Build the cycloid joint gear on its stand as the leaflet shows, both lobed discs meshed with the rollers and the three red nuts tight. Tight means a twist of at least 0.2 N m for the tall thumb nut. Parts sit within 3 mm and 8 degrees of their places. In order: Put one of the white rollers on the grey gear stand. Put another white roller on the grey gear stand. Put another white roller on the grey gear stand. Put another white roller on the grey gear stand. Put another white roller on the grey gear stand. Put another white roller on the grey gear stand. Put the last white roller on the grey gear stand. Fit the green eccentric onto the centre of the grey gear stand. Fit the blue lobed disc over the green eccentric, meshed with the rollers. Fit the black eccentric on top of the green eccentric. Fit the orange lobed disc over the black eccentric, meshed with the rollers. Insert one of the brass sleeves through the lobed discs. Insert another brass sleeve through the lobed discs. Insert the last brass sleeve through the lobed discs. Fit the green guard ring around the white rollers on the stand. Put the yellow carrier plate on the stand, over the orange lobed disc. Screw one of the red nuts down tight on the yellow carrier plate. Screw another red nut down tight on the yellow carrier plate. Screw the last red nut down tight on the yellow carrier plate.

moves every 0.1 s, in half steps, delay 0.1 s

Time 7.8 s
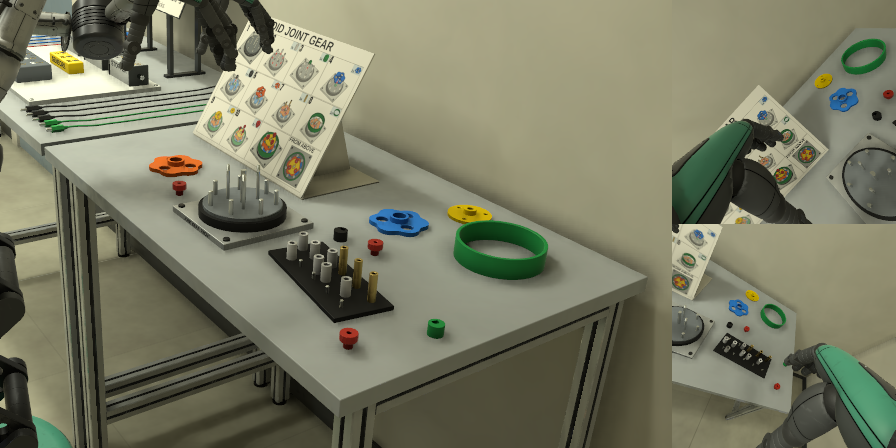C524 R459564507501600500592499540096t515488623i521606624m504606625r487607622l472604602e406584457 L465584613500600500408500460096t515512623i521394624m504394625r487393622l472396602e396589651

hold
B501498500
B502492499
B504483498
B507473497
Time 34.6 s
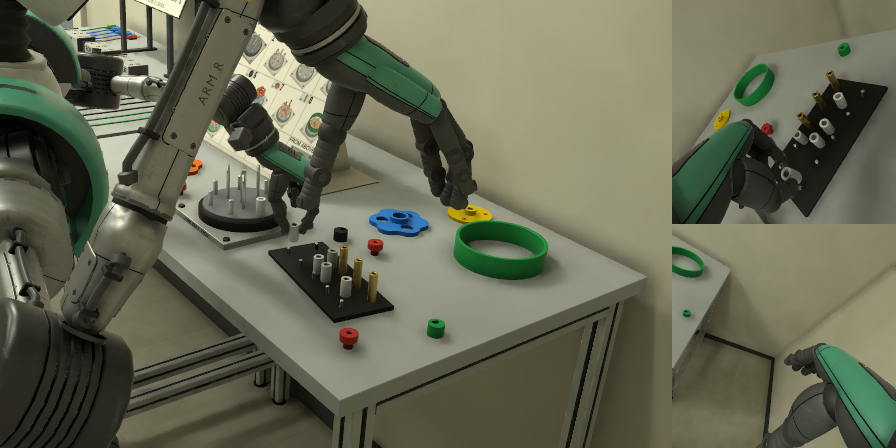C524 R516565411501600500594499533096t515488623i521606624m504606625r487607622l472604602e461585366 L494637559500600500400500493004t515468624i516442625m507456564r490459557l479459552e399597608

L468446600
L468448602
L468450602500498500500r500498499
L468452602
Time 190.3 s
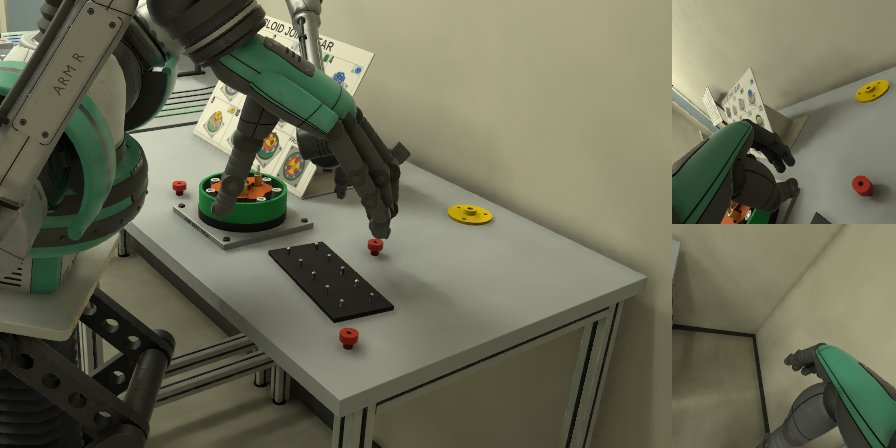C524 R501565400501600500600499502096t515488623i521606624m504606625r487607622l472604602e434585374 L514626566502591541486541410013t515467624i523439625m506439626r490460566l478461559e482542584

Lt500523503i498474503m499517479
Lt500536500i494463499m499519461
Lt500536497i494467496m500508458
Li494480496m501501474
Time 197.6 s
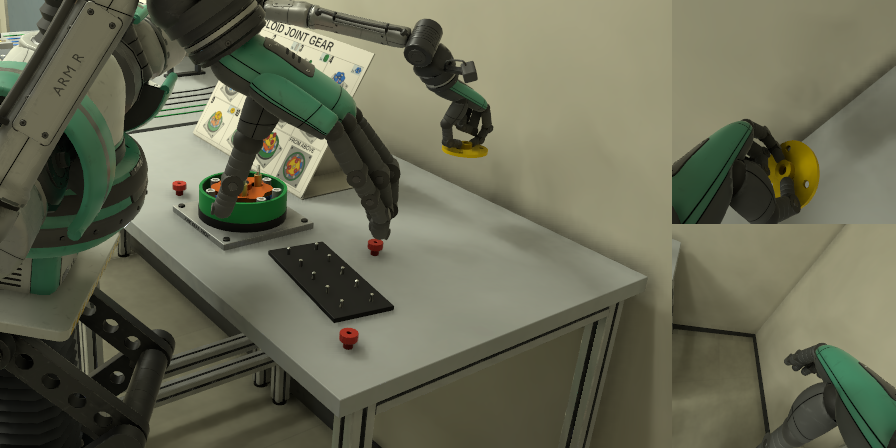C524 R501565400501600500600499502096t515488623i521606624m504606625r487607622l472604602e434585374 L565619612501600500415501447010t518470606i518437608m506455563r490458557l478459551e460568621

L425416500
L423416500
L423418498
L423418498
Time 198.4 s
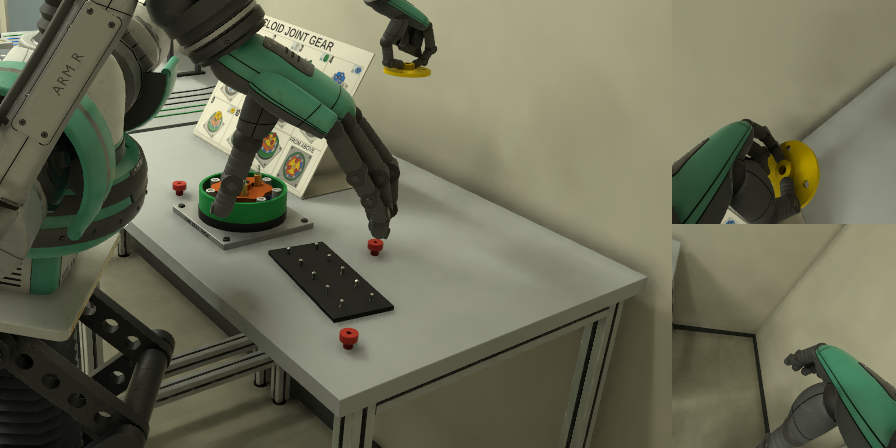C524 R501564400501600500600499502096t515488623i521606624m504606625r487607622l472604602e434585374 L535586612501600500415501447010t518470606i518437608m506455563r490457556l478458551e440570629

hold
hold
hold
hold
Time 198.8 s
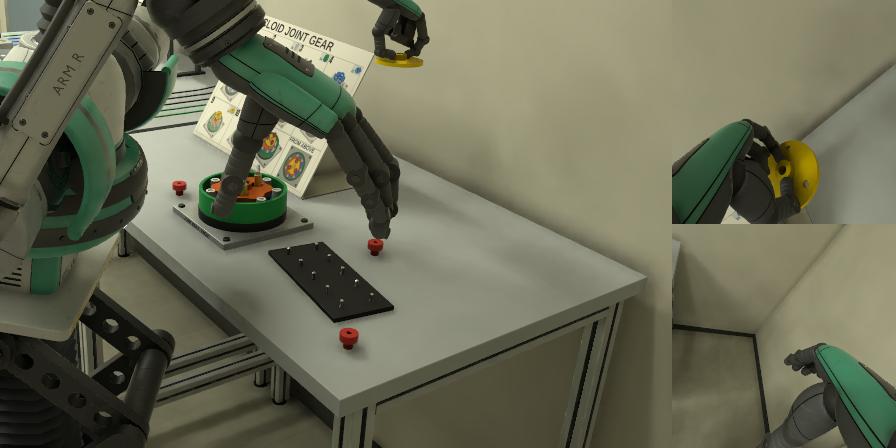C524 R501565400501600500600499502096t515488623i521606624m504606625r487607622l472604602e434585374 L535586612500600499415500447010t518470606i518437608m506455563r490457556l478458551e440570629

hold
B497502506
B492507518
B487512533
B482516546
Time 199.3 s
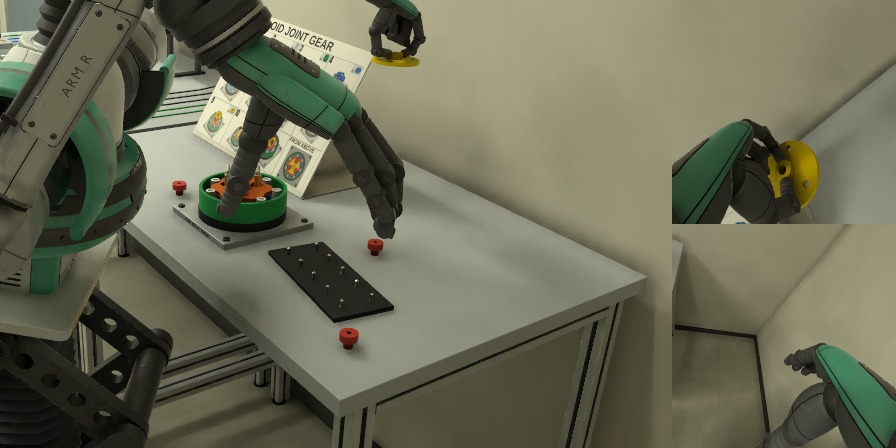C524 R503565404500600501600500505096t515488623i521606624m504606625r487607622l472604602e438585378 L530586616500600500417500444010t518470606i518437608m506455563r490457556l478458551e432569632

B476519557
B472522566
B469524574
B467526579
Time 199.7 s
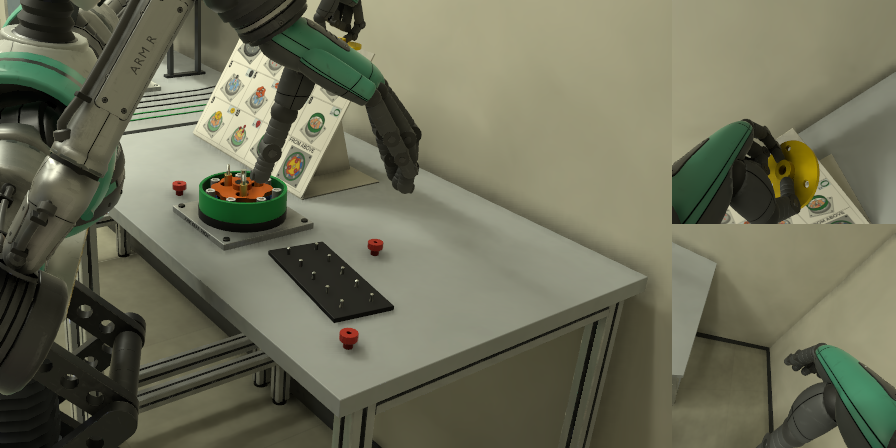C524 R508565429500600500598500522096t515488623i521606624m504606625r487607622l472604602e448585392 L498586643500600499428500431010t518470606i518437608m506455563r490457556l478458551e397569641

B466527581
B466527580
B467525577
B470523572
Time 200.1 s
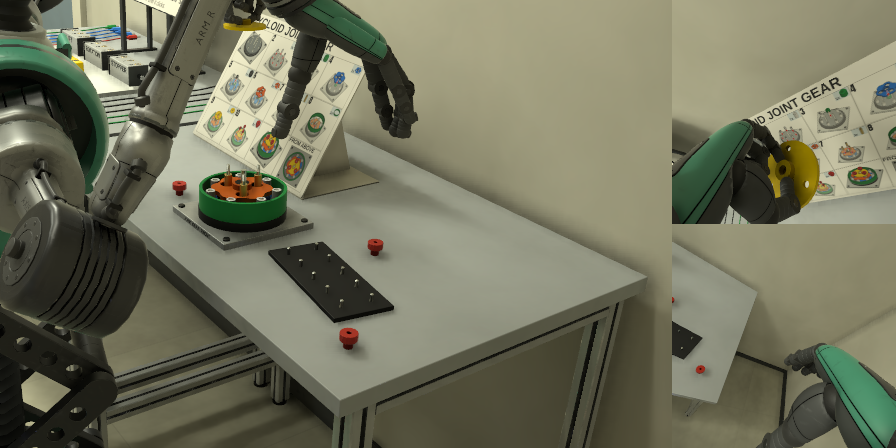C524 R507564462500600500590500543096t515488623i521606624m504606625r487607622l472604602e458585413 L450586668501600499445500417010t518470606i518437608m506455563r490457556l478458551e352570644

L501496494 B474521563
B478518552
B483514540
B490509527
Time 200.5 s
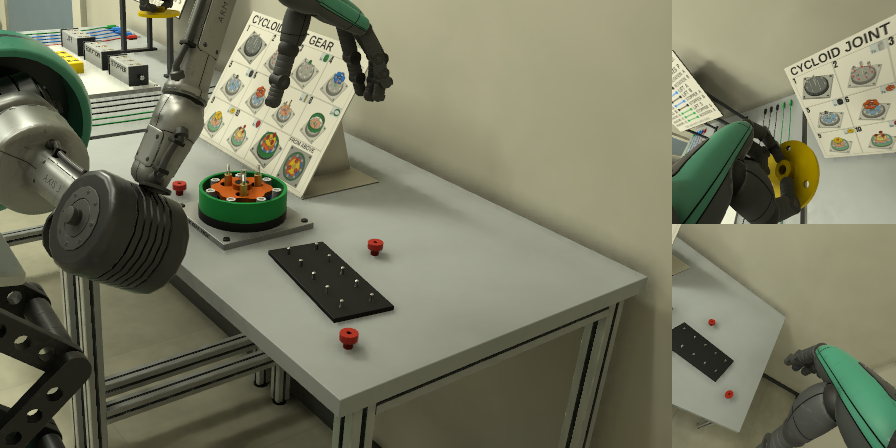C524 R502564485501600500582499557096t515488623i521606624m504606625r487607622l472604602e462585428 L411586679501600500460500408010t518470606i518437608m506455563r490457556l478458551e321570640

B496504513
hold
hold
hold
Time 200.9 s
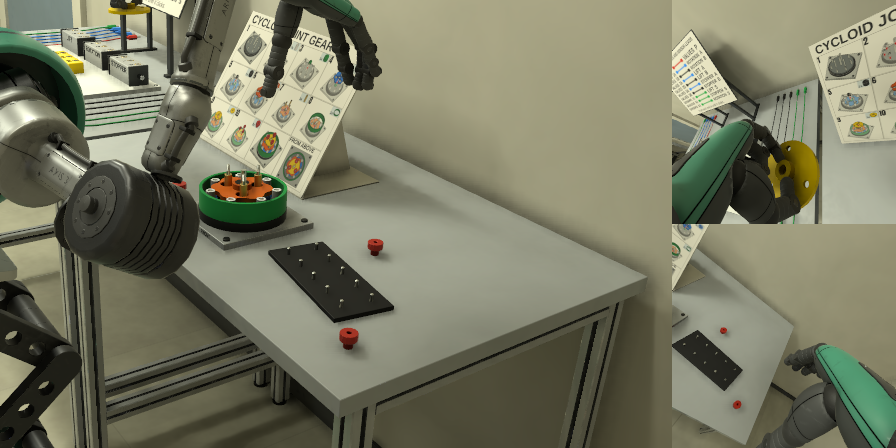C524 R501565490500600500580499560096t515488623i521606624m504606625r487607622l472604602e462585430 L403586681501600500463500407010t518470606i518437608m506455563r490457556l478458551e317570639

hold
hold
hold
hold
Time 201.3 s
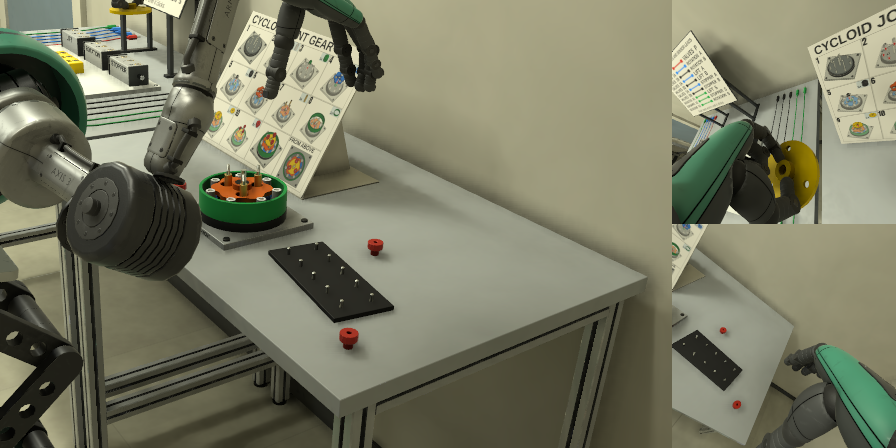C524 R501564490501600500580499560096t515488623i521606624m504606625r487607622l472604602e462585430 L403585681501600500463500407010t518470606i518437608m506455563r490457556l478458551e317569639

L525512468
L546526436500502502500
L562534417502504502500
L564536417
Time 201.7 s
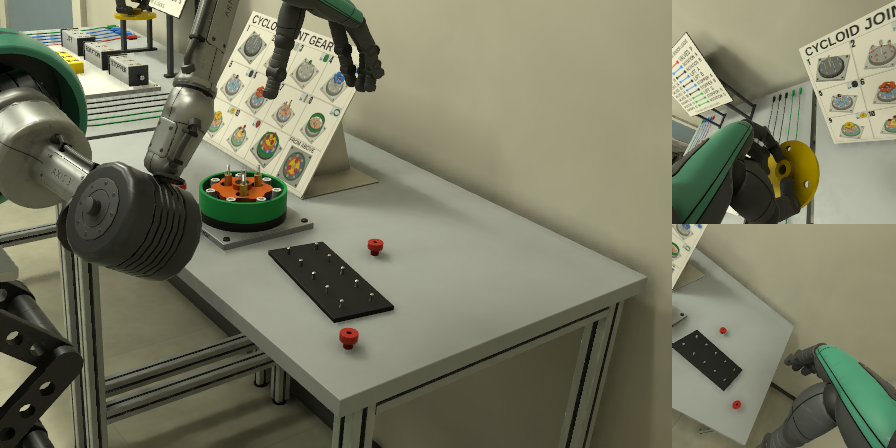C524 R501564490501600500580499560096t515488623i521606624m504606625r487607622l472604602e462585430 L409589673500600500462500407010t518470606i518437608m506455563r490457556l478458551e321568640

L563536415500504500500
L563536415500504502500e550474510
L563534415e558470509
L563534415500502502500e564466506
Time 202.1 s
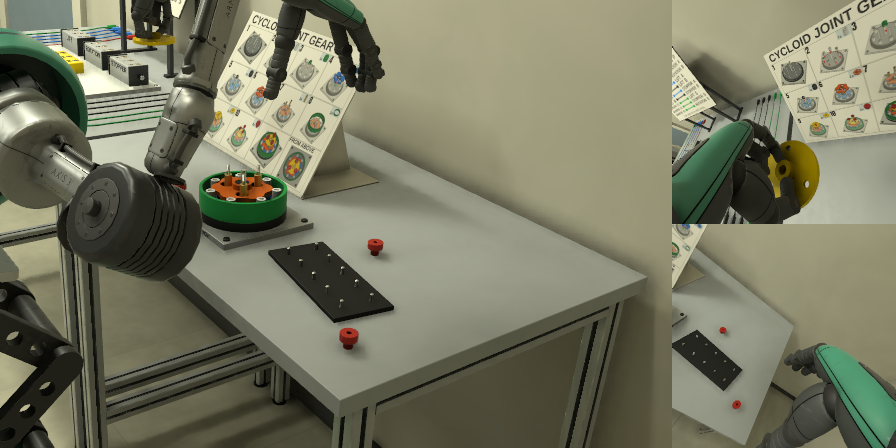C524 R501564490501600500580499560096t515488623i521606624m504606625r487607622l472604602e462585430 L423596656499600501460501408010t518470606i518437608m506455563r490457556l478458551e331563642

L563536415500504502500
L563536415
L563536415500504500500
L561536415
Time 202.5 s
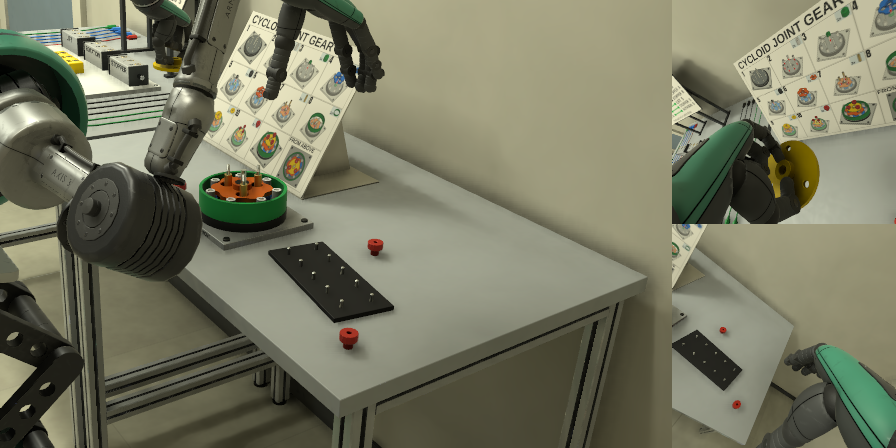C524 R501565490500600500580499560096t515488623i521606624m504606625r487607622l472604602e462585430 L436604638498600502458501409010t518470606i518437608m506455563r490457556l478458551e348558643

L561534415500504500500e591482485
L564534417e596484479
L563534415500504502500e599490472
L563536415e598496466
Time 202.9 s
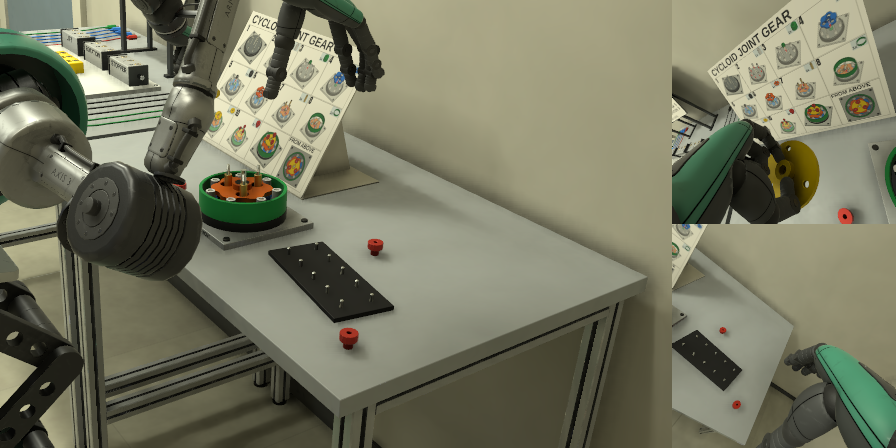C524 R501564490501600500580499560096t515488623i521606624m504606625r487607622l472604602e462585430 L449611622497600503456501410010t518470606i518437608m506455563r490457556l478458551e367555639

L561536415500504500500
L562536417502504500500
L562536417
L558538420500502500500e584514444
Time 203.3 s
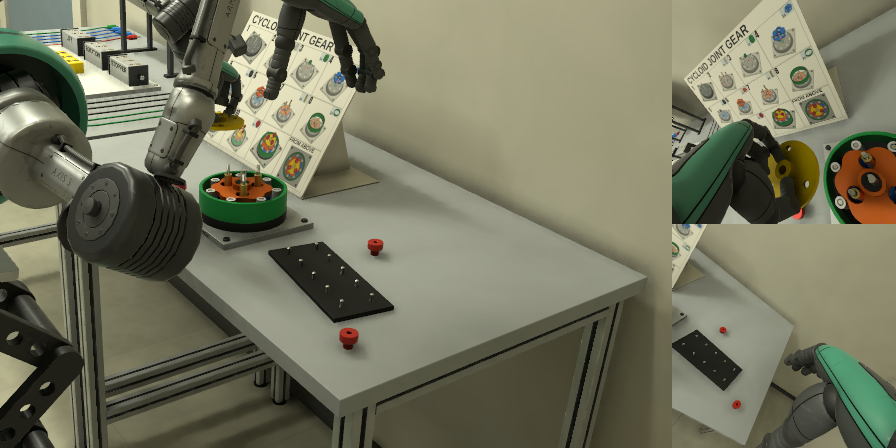C524 R501565490500600500580499560096t515488623i521606624m504606625r487607622l472604602e462585430 L462619604496600504454502411010t518470606i518437608m506455563r490457556l478458551e387557630

L546538436500502500500
L531534456500502500500
L517528477
L507522491
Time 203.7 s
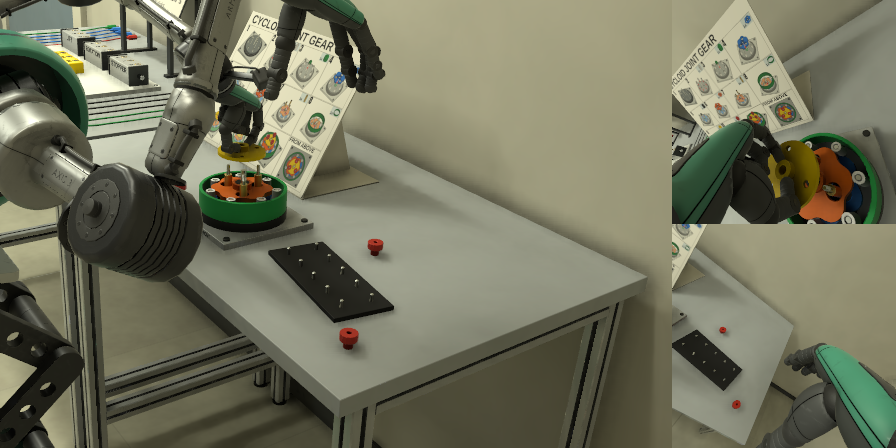C524 R501565490500600500580499560096t515488623i521606624m504606625r487607622l472604602e462585430 L471626593495600504453501412010t518470606i518437608m506455563r490457556l478458551e397560622

L500514498
hold
hold
hold
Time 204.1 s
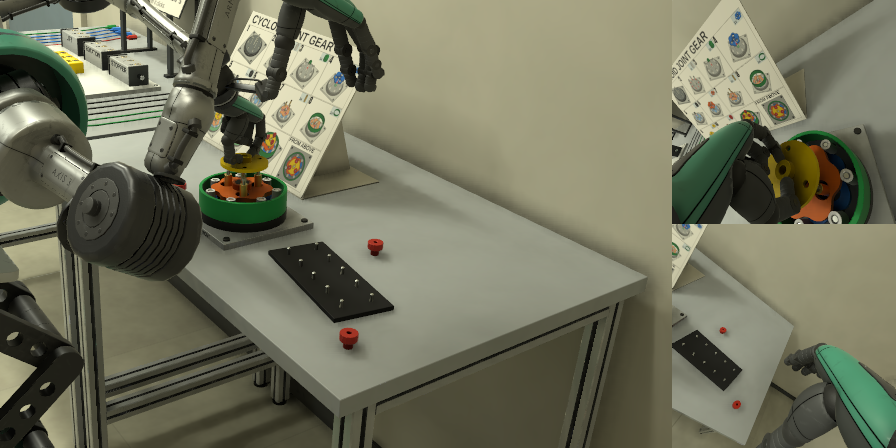C524 R501565490500600500580499560096t515488623i521606624m504606625r487607622l472604602e462585430 L471629592496600504453501412010t518470606i518437608m506455563r490457556l478458551e398561622

hold
hold
L498498502
hold
L498498500
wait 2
L498504500
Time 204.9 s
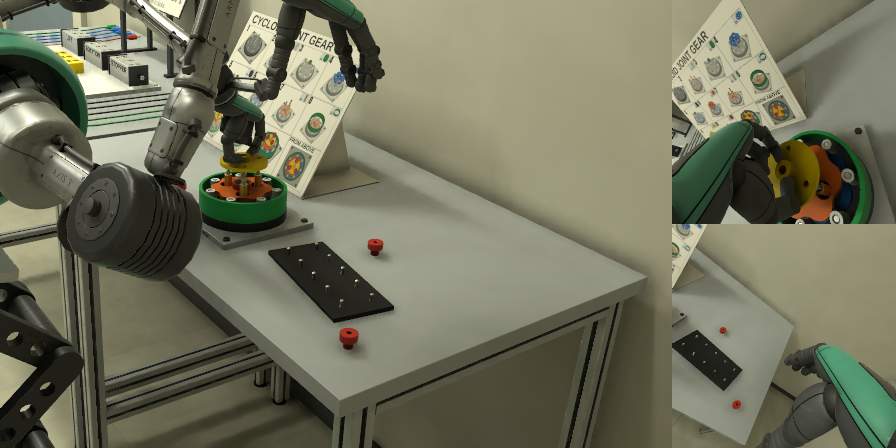C524 R501565490500600500580499560096t515488623i521606624m504606625r487607622l472604602e462585430 L471628592496600504453501412010t518470606i518437608m506455563r490457556l478458551e398561622

L498506498500502500500
L500506498
hold
L500500500
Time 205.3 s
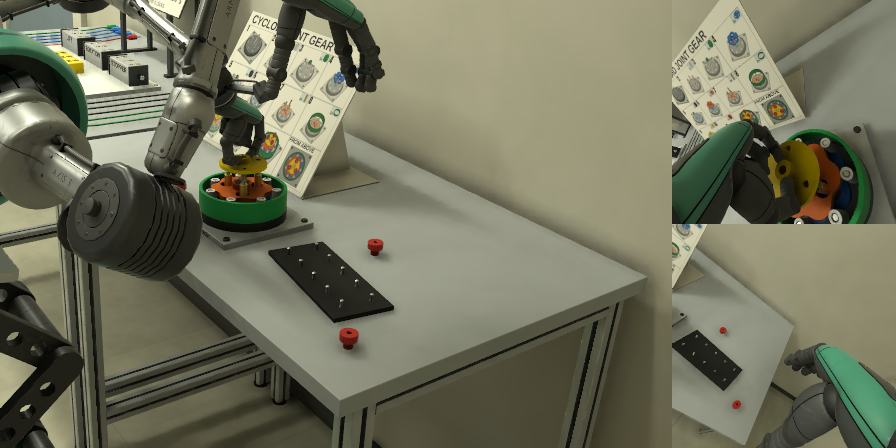C524 R501565490500600500580499560096t515488623i521606624m504606625r487607622l472604602e462585430 L471629592496600504452501412010t518470606i518437608m506455563r490457556l478458551e398562622

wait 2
L500502500
L500504500
L500506500500498502500
L500506500
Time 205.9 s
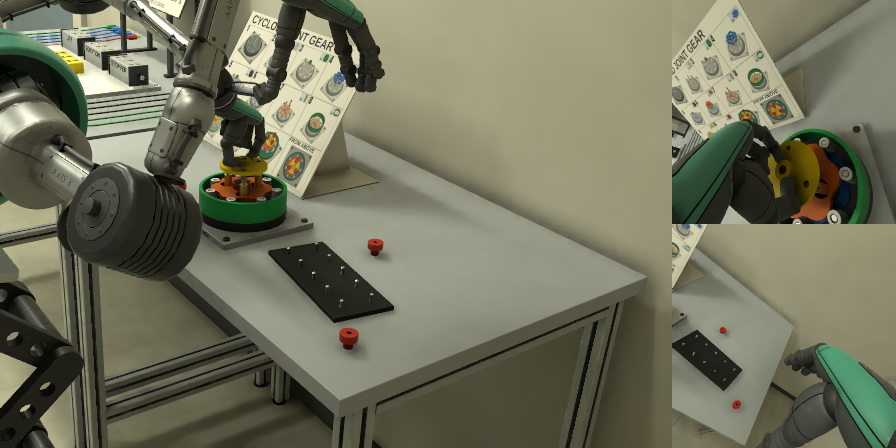C524 R501565490500600500580499560096t515488623i521606624m504606625r487607622l472604602e462585430 L471630592495600504453501412010t518470606i518437608m506455563r490457556l478458551e398562622

L500506500500500500500
L498506500
L498506500
L498506500
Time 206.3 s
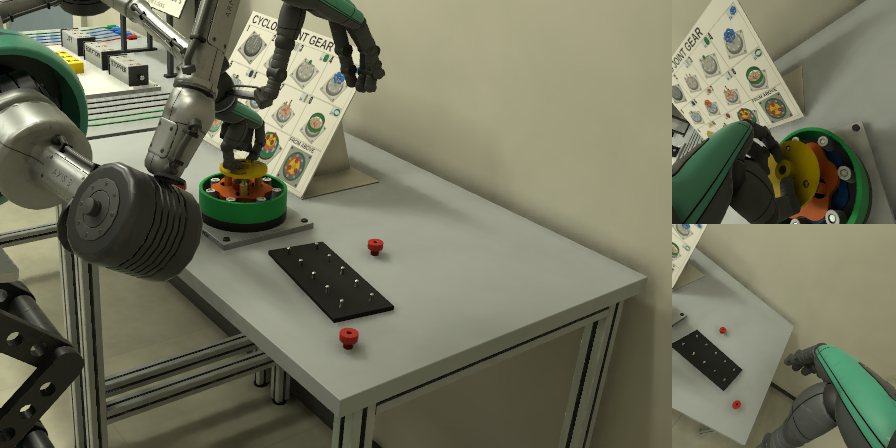C524 R501565490500600500580499560096t515488623i521606624m504606625r487607622l472604602e462585430 L470632592495600504453501412010t518470606i518437608m506455563r490457556l478458551e398563622

hold
L500500500
Lt500494498i501510495
hold
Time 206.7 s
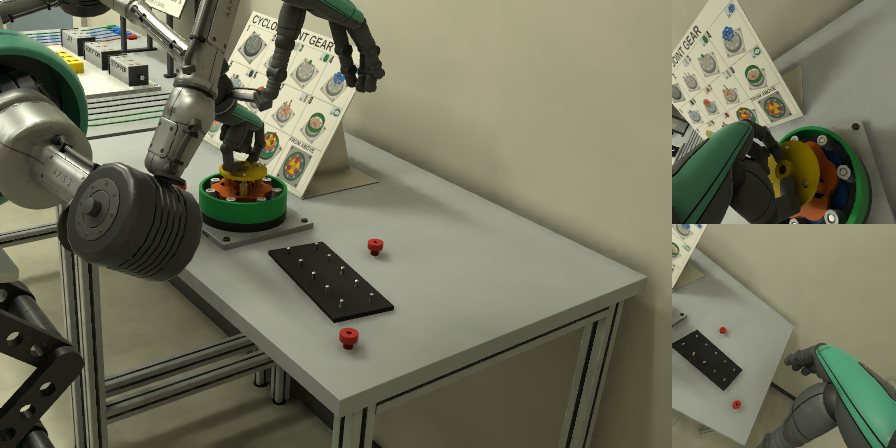C524 R501565490500600500580499560096t515488623i521606624m504606625r487607622l472604602e462585430 L471632592495600504453501412010t518470606i518437608m506455563r490457556l478458551e398563622

L500500500
L500506500
L500510500
L500512500
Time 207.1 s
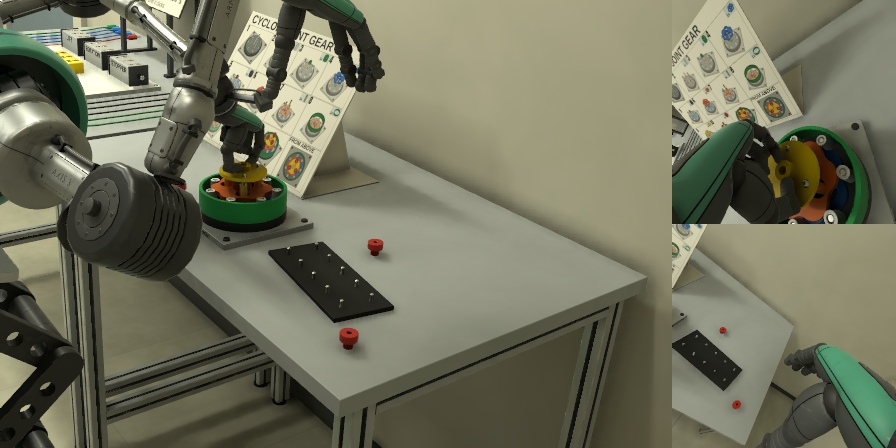C524 R501565490500600500580499560096t515488623i521606624m504606625r487607622l472604602e462585430 L471633592495600504453501412010t518471607i518437608m506455563r490457556l478458551e399564622

L500510500
L500506500
hold
hold
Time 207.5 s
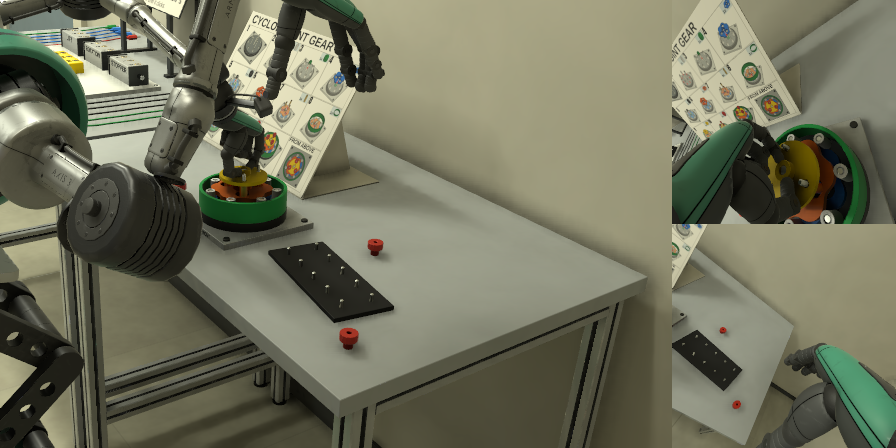C524 R501565490500600500580499560096t515488623i521606624m504606625r487607622l472604602e462585430 L471635592495600504453501412010t518471607i518437608m506455563r490457556l478458551e399565622

hold
hold
L500502500
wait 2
Lt500495498i501508496
Lt500498499i501504498
Lt500501500i500499500
hold
Lt500502500i500498500
Lt500503500i500498500
Lt499505500i499495500m500500501r500500501
Lt499507500i499492500m500501505r500501504l500501504
Lt499504500i499492500m500500506l500501503
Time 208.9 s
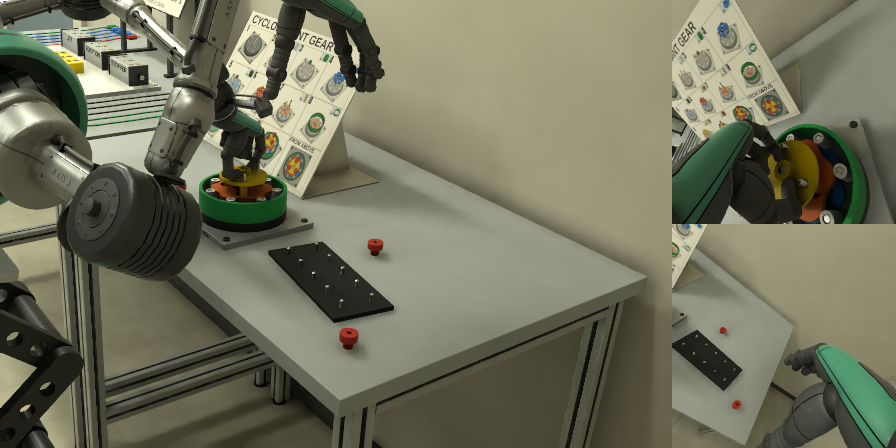C524 R501565490500600500580499560096t515488623i521606624m504606625r487607622l472604602e462585430 L471635592495600504453501412017t517476607i517432608m506455563r490458557l478459551e399565622

Li499494500m500500506r500502506l501502505
Lm500500505r500501505l501501504
L500480500t500499500i500500499m500501505r500501505l501501505e497482496
L500454500t500496499i501505499m500501502r500500502l500500502
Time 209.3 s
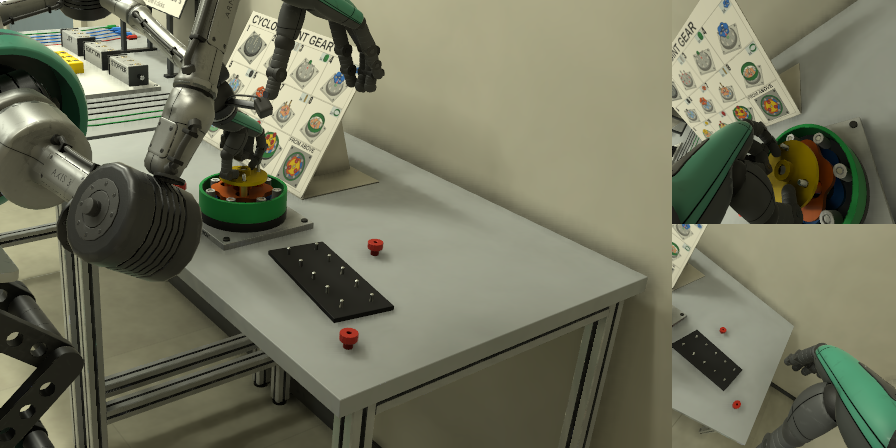C524 R501565490500600500580499560096t515488623i521606624m504606625r487607622l472604602e462585430 L471635592495600504453501412023t517479607i516426607m506455571r490460564l479461557e399564622

L500436500t500493498i501508498m500501497r500499498l500499498
L498436500t500501500i500500501m500500501r500500501l500500501
L498454500t500503501i500498502l501500501
L500480500r500500502l500500501
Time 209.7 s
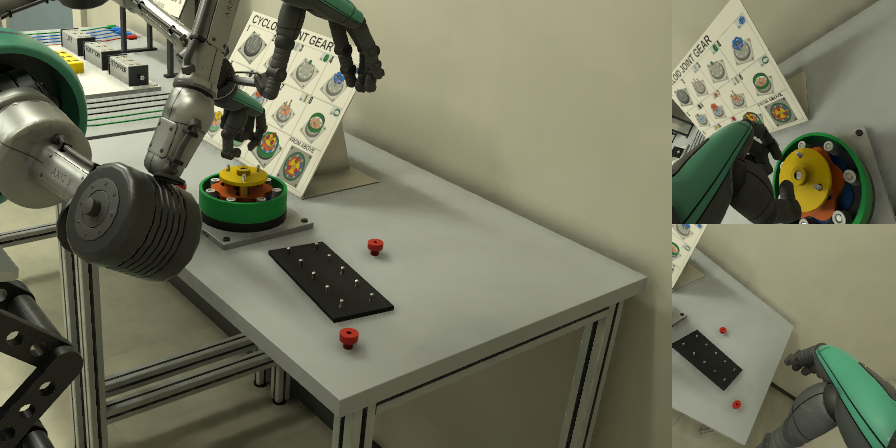C524 R501565490500600500580499560096t515488623i521606624m504606625r487607622l472604602e462585430 L471623592496600504453501412017t517475606i517430607m506456572r490460565l478461559e397558622

Lr500500501l500500501
hold
hold
Lt500501503i499498504m500501503
Lt501508511i500489513m499498518
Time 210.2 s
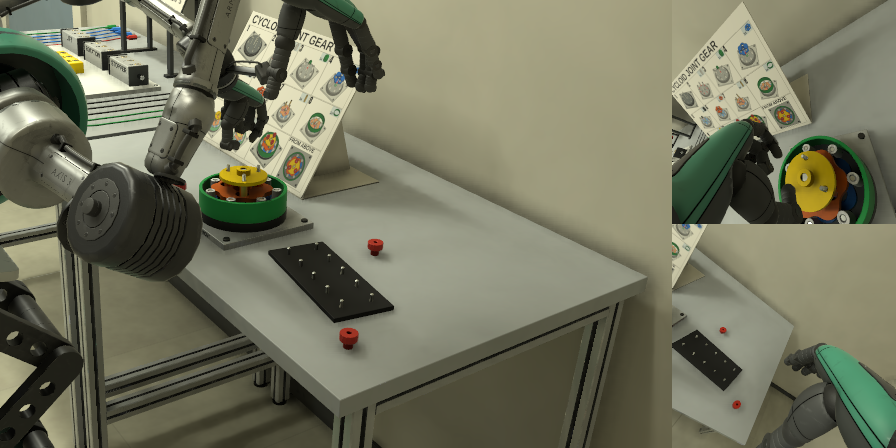C524 R501565490500600500580499560096t515488623i521606624m504606625r487607622l472604602e462585430 L471622592495600504453501412021t517478607i517428608m506456574r490460566l478461560e397558622

Lt501519516i503476516m499478540
Lt499527513i504471510m500456544
Lt498525505i505480502m501447531
Lt499515501i505492500m501460512
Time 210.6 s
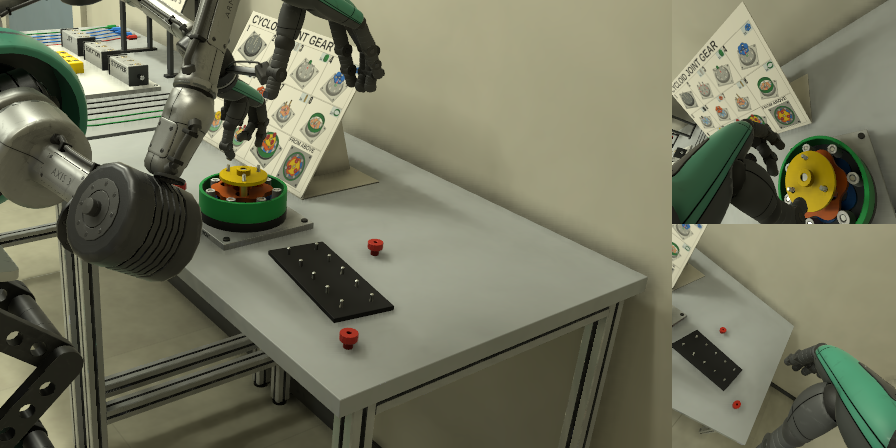C524 R501565490500600500580499560096t515488623i521606624m504606625r487607622l472604602e462585430 L471622592495600504453501412074t517501624i520399625m505426620r490460566l478461560e397558622

Lt499506499m501478501
Lt499502500m500490499
Lt499502500i500499500
L491504506t500491501i500506501m500504500
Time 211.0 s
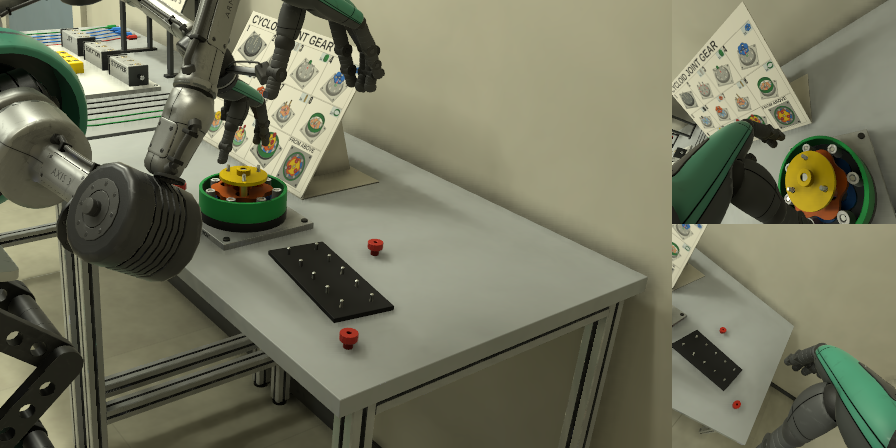C524 R501565490500600500580499560096t515488623i521606624m504606625r487607622l472604602e462585430 L471622592495600504453501412096t515511623i524395625m506395625r490460566l478461560e397558622

L467518523500502498500t500485501i500512501m500511500
L442534544498504498500t500486501i500512500m500512500
L424544559497504496500m500512500e427510562
L417550564497504496500t500494500i500507499m500512500e415514562
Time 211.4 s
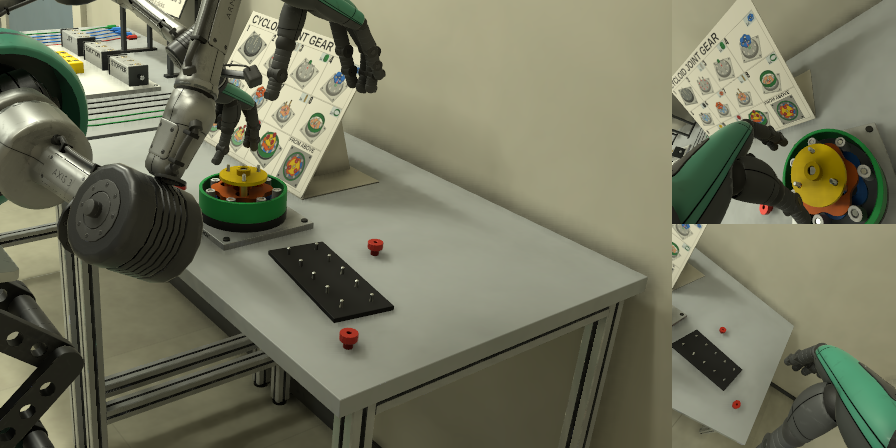C524 R501565490500600501580499560096t515488623i521606624m504606625r487607622l472604602e462585430 L463627598496600503451501413077t515499624i524408626m506406625r490460566l478461560e387560631

L415552564495504497500t500500498i500511500m500512500e408516557
L417550562496506499500t500499498i500513500m500512500
L420546557498504498500t500494499i500512500m500512500
L433540547498504498500t500488500i500505500m500505500
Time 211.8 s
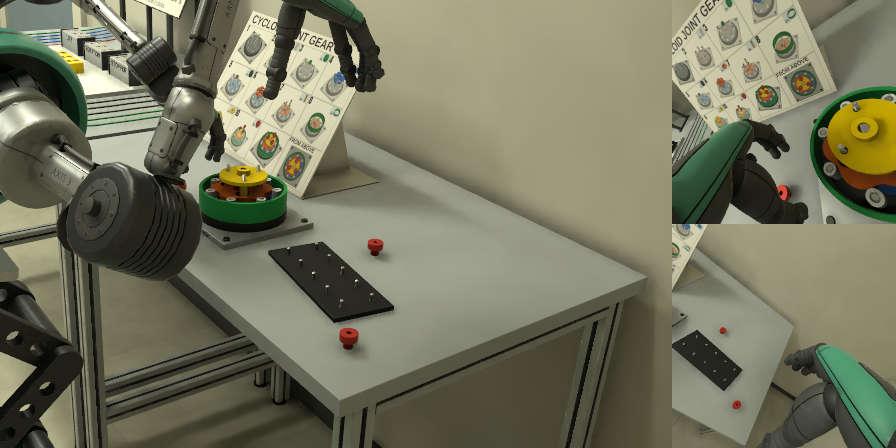C524 R501565490500600501580499560096t515488623i521606624m504606625r487607622l472604602e462585430 L446637610499600501448500415059t515495624i524420625m506421625r490460566l478461560e368564641

L462524528t500488500i500505500m500505500
L487508510t500499500i500501500m500501500
Lt500497500i500504500m500505499r500500499l501500499
Li500502500m500501500r500500499l501500500
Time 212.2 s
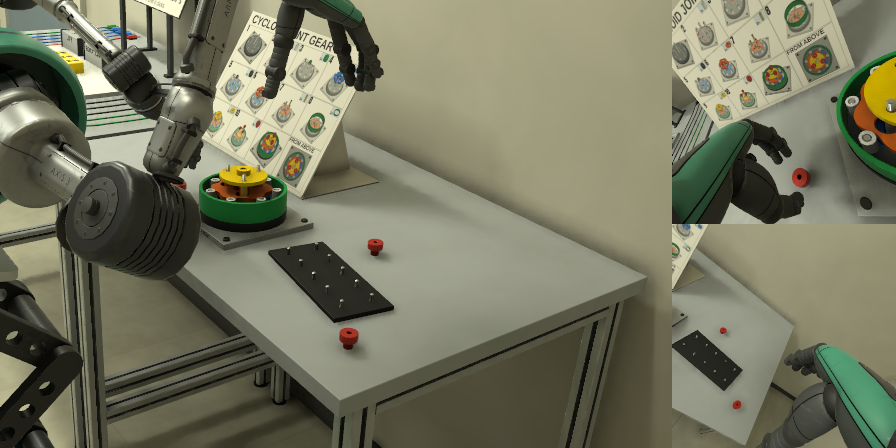C524 R501564490501600500580499560096t515488623i521606624m504606625r487607622l472604602e462585430 L439641615500600500447500415044t515485624i524426625m506427625r490460566l478461560e361567643

Lt500495500r501500500
Lt500495500r500500501
Lt500495500i500502500m500502500r500500499l500500499
L500498502t499500500i500500501m501500500r499500500l500500499
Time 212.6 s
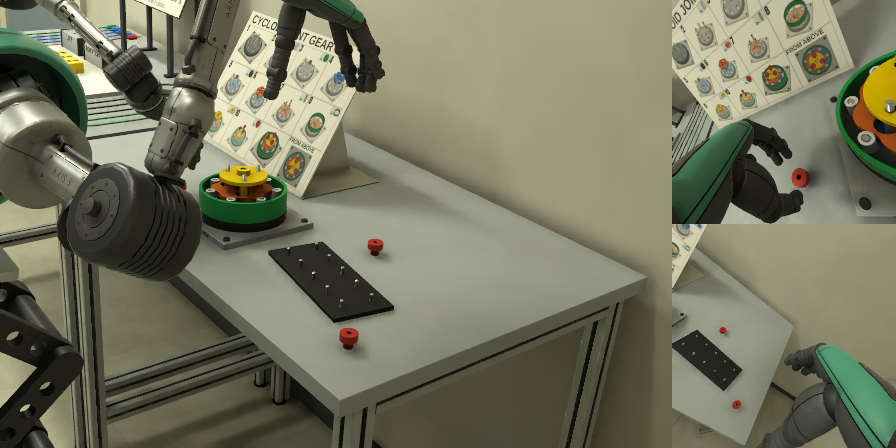C524 R501564490500600500580499560096t515488623i521606624m504606625r487607622l472604602e462585430 L439641615500600500447500415038t515480624i524428625m506428625r490460566l479461560e361567643

Lt500499500i500499500m500499500l500501500
L500498500i500499500m500499500r500500501l500500501
Lt500499500
hold
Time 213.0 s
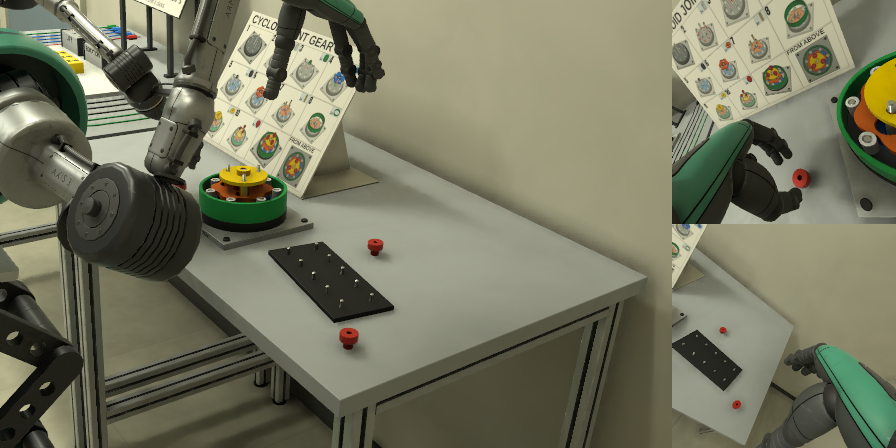C524 R501564490500600500580499560096t515488623i521606624m504606625r487607622l472604602e462585430 L439641615500600500447500415036t515479624i524427625m506428625r490460566l479461560e361567643

L500514500
L500534498e510510500
L498544498e512514500
L500538500e510514500
L500524500500500498500e508510499
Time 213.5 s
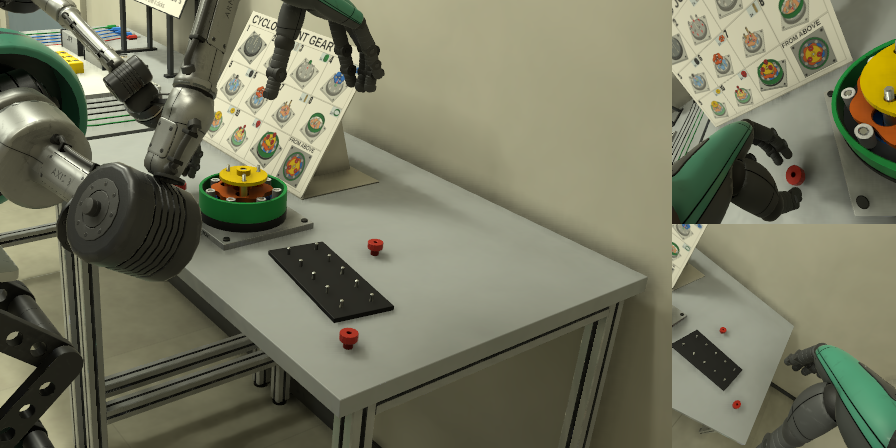C524 R501564490500600500580499560096t515488623i521606624m504606625r487607622l472604602e462585430 L439647615500600500447500415036t515479624i524427625m506428625r490460566l479461560e363569643

hold
hold
hold
Lt500499500i500501500m500501500
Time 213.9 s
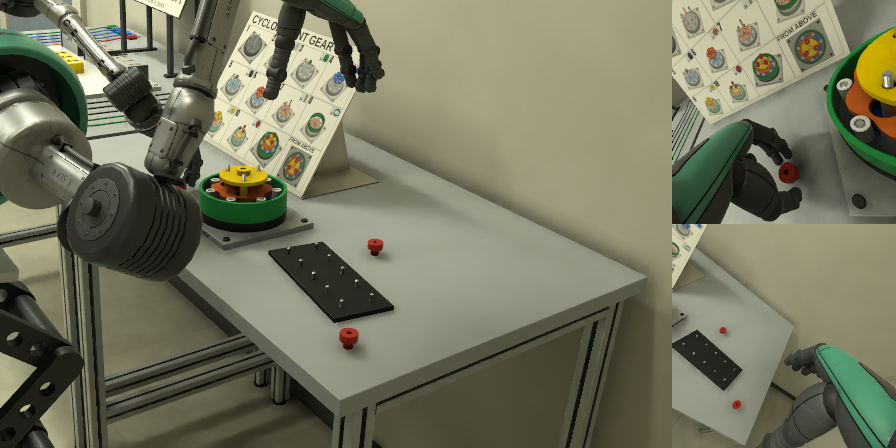C524 R501564490500600500580499560096t515488623i521606624m504606625r487607622l472604602e462585430 L439649615500600500447500415036t515479624i524427625m506428625r490460566l479461560e364569643

Lt500495500i500505500m500505500
Li500505500
Lt500496500i500505500m500505500
Lt500496500i500505500m500505500
Lt500496500i500505500m500505500
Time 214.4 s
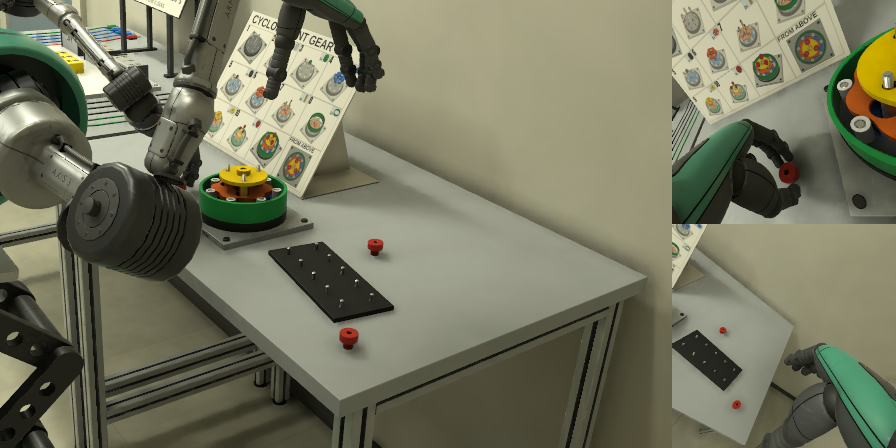C524 R501565490500600500580499560096t515488623i521606624m504606625r487607622l472604602e462585430 L439649615500600500447500415026t515474624i524433625m506433625r490460566l479461560e364570643

Lt500496500i500505500m500505500
Lt500501500i500506500m500500499
Lt500496499i500502499m500502499r500500499l500500499
Lt501489497i499503498m500504498r500500497l500500497
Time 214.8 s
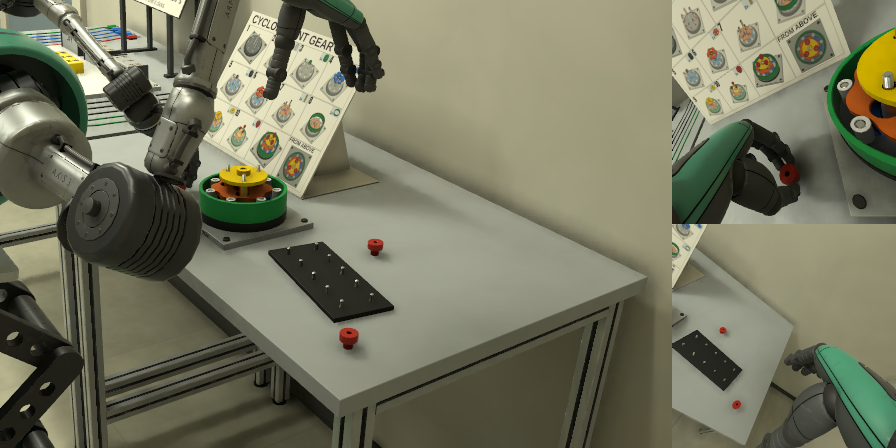C524 R501565490500600500580499560096t515488623i521606624m504606625r487607622l472604602e462585430 L439649615500600500447500415022t515474625i524438626m506436625r490460566l479461560e364569643

Lt501486496i499503498m500505498l501500497
Lt501489498r500500497
Lt501490498i499505499r500500497l501499497
Li499506499
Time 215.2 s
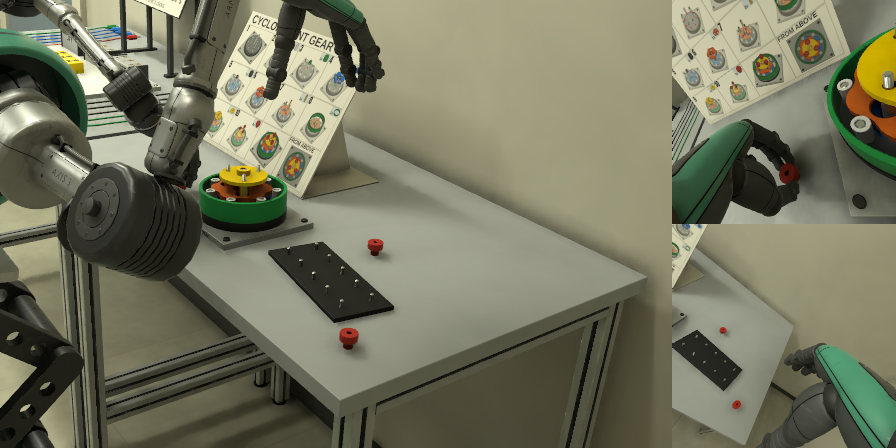C524 R501565490500600500580499560096t515488623i521606624m504606625r487607622l472604602e462585430 L439649615500600500447500415019t515471624i524437625m506437625r490460563l479461557e364570643

L500498500t501490497m500506498r500500497l500500498
L500484500r500500497l500500498
L502464500t501489497l500500498
L518442485500496500500r500499497l500499498
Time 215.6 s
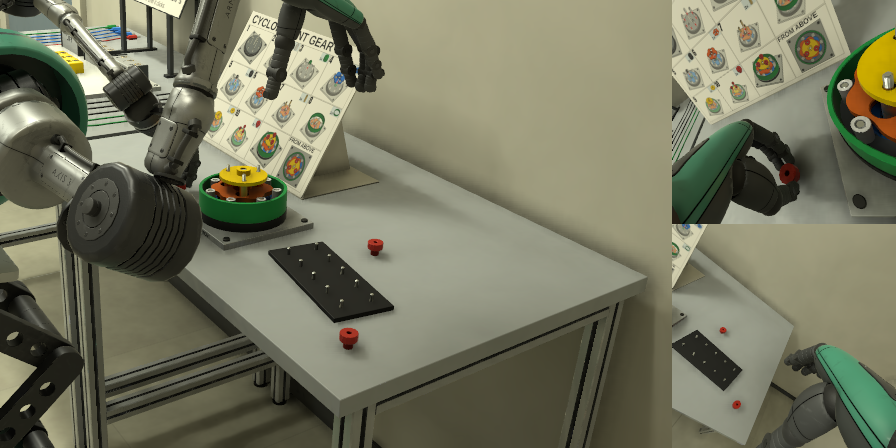C524 R501565490500600500580499560096t515488623i521606624m504606625r487607622l472604602e462585430 L439648615500600500447500415019t515471624i524437626m506437625r490460559l479460554e363568643

L537430466500492500500t501488497l500499498
L557426450500488500500i499506498e574462468
L567430441500486502500t501486496i499507498m499507498r500499499l500499499e587462460
L571432438500486502500l500499499e589468449
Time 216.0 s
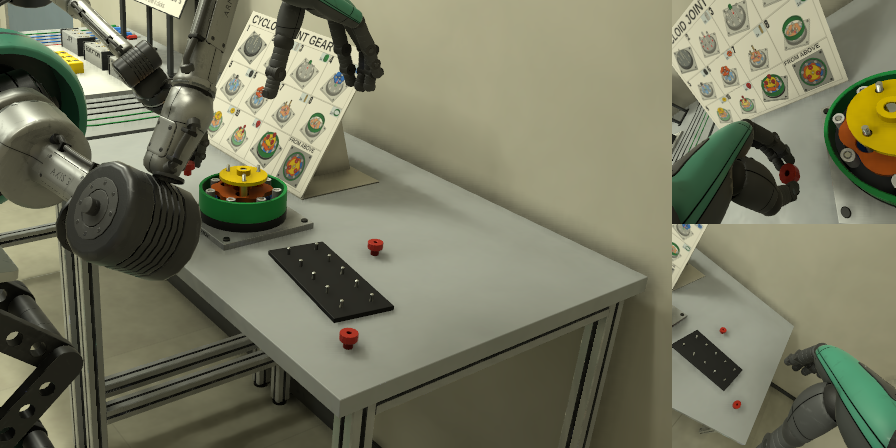C524 R501564490501600500580499560096t515488623i521606624m504606625r487607622l472604602e462585430 L448634608501600500453500412019t515471624i524437625m506437625r490459557l478459552e375562638

L569436438500486500500t502486496r500499499e584472444
L560448446500488500500r499499499
L551464453500490498500r499498499
L534488470500494498500
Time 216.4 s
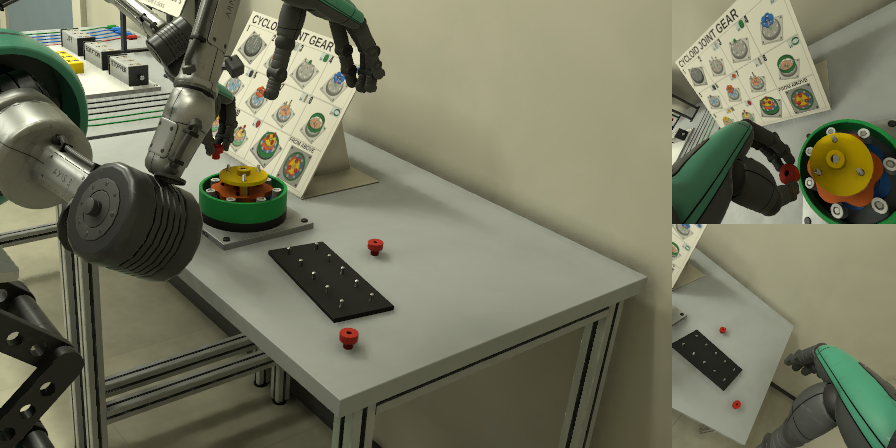C524 R501564490501600500580499560096t515488623i521606624m504606625r487607622l472604602e462585430 L461622597500600500461500408018t515471624i524437626m506437625r490458556l478458551e390557628

L516508485500496500500
L506512497
hold
L500500500500500498500
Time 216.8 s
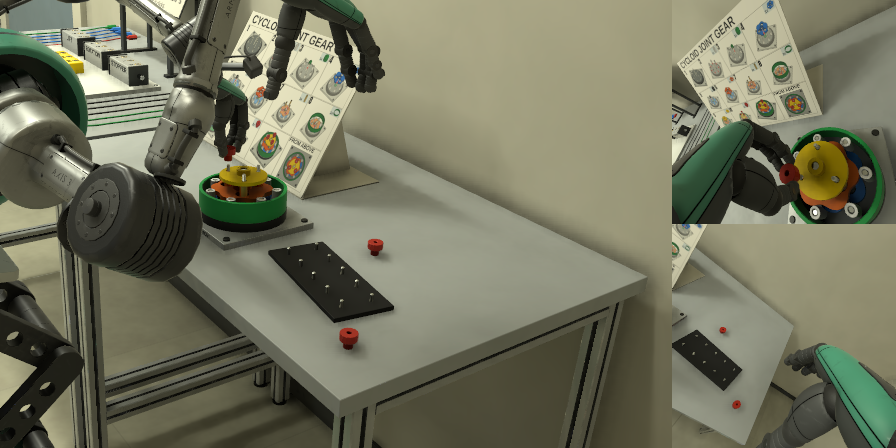C524 R501565490500600500580499560096t515488623i521606624m504606625r487607622l472604602e462585430 L465623594500600500464500407018t515471624i524437626m506437625r490457556l478458551e393558626

hold
hold
L500502502
L499506504502500502500
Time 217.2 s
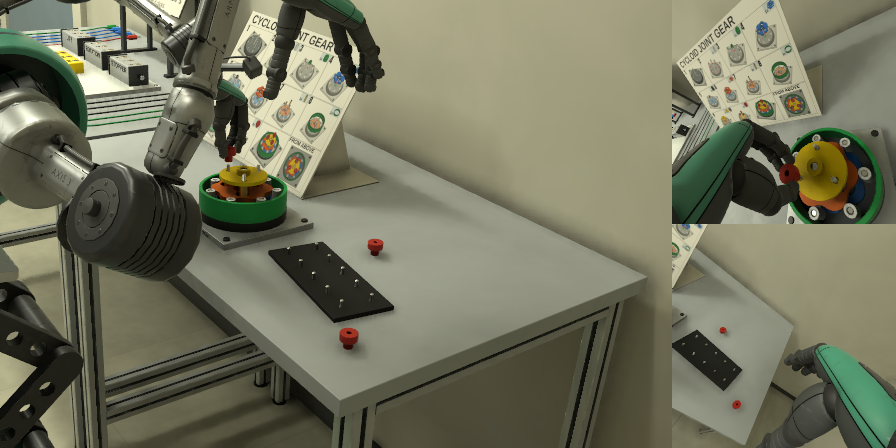C524 R501565490500600500580499560096t515488623i521606624m504606625r487607622l472604602e462585430 L465623593500600500464500407018t515471624i524437626m506437625r490457556l478458551e393559626

L499510506
L499510504500500502500
L498510502
L500510500
